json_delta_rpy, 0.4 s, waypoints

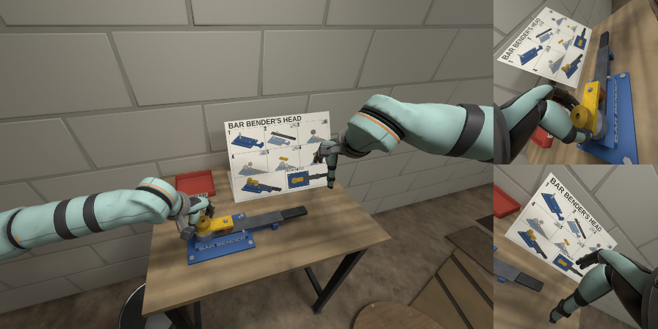R 525 -200 244, 0 0 -100, 100 0 0, 81, tips 13 -10 103, 18 89 104, 3 90 105. L 478 121 98, -1 1 -100, -87 49 1, 46, tips 13 -11 104, 17 -70 106, 3 -69 106. Base. Camera 159 0 548, 79 -1 -61, -1 -100 0

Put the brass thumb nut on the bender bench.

{"right": {"position": {"x": 0.5, "y": -0.6, "z": -0.5}, "rotation": {"roll": 0.0, "pitch": 0.1, "yaw": 0.0}}, "left": {"position": {"x": 2.1, "y": 0.3, "z": 0.2}, "rotation": {"roll": -0.5, "pitch": -0.3, "yaw": -51.1}, "grip": 0.59, "thumb": {"thumb_x": 0.0, "thumb_y": 1.1, "thumb_z": 0.0}, "index": {"index_x": 0.0, "index_y": 1.3, "index_z": 0.0}, "middle": {"middle_x": 0.5, "middle_y": 0.4, "middle_z": 0.0}}, "base": {"forward": 0.2, "left": 0.0, "turn_left": 0.0}}
